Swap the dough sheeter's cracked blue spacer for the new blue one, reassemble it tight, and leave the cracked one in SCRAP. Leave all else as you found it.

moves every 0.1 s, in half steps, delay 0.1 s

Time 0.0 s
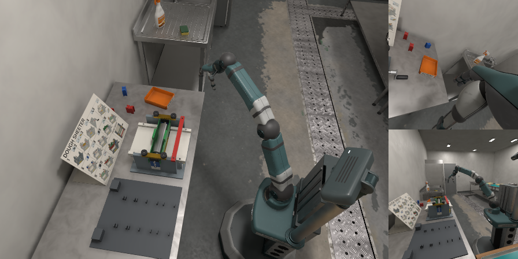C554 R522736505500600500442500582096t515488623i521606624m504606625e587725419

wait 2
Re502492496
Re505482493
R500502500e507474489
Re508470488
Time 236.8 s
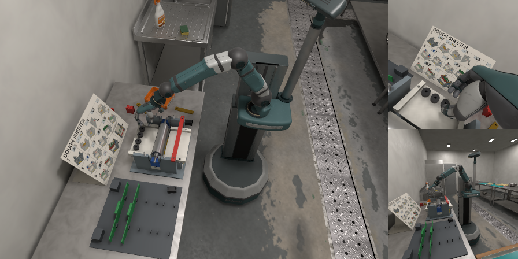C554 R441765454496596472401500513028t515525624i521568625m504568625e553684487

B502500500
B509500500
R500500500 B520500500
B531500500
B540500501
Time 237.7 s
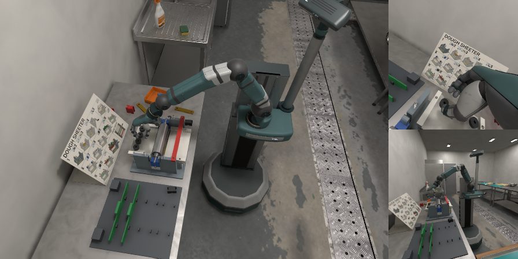C554 R439765434496596472401500513029t515525624i521568625m504568625e550684464

B569500501
B571500501
B570500501
B568500501
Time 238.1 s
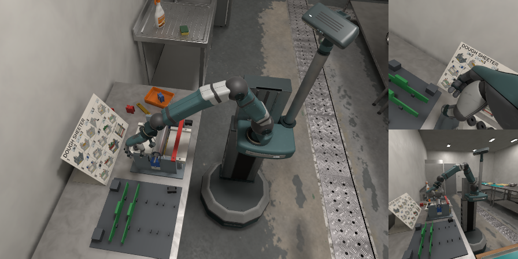C554 R435765402496596472401500512029t515525624i521568625m504568625e547684435

B564500501
B559500501
B553500500
B545500500
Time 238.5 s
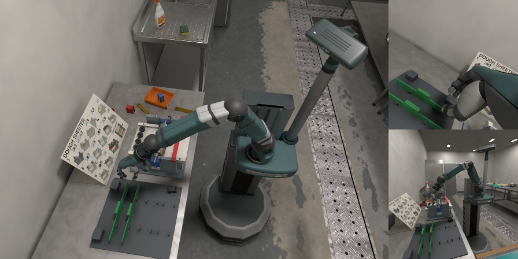C554 R432765374496596472401500512029t515525624i521568625m504568625e543684408

B536500500
B526500501
B516500500
hold
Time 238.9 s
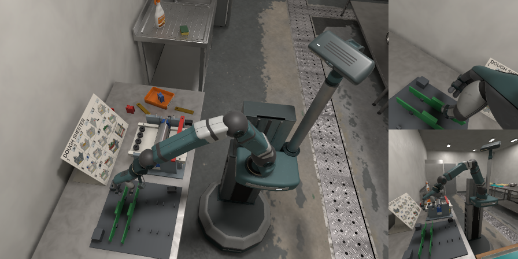C554 R430765358496596472401500512029t515525624i521568625m504568625e541684392

hold
hold
hold
hold
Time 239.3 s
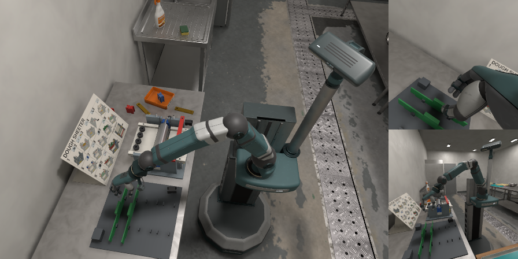C554 R430765357496596472401500512029t515525624i521568625m504568625e541684391

hold
hold
Rt500498501i500503501m500499499
Rt500489502i499514502m500489492
